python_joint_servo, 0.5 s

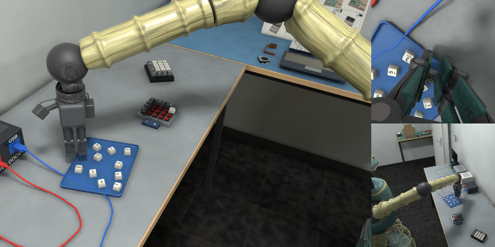R joints 116 6 52 71 -51 -70 5, 868 87 49, 0 0 -100, 70 -72 0, 14. Torso joints 485. Camera 339 600 670, 34 -73 -60, -87 -48 10
arm.servo_j([2.031, 0.096, 0.911, 1.237, -0.896, -1.219, 0.090])
arm.gripper.move(0.014)
torso.move(0.485)

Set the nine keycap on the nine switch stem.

arm.servo_j([2.146, 0.204, 0.786, 1.375, -0.823, -1.153, 0.647])
arm.gripper.move(0.010)
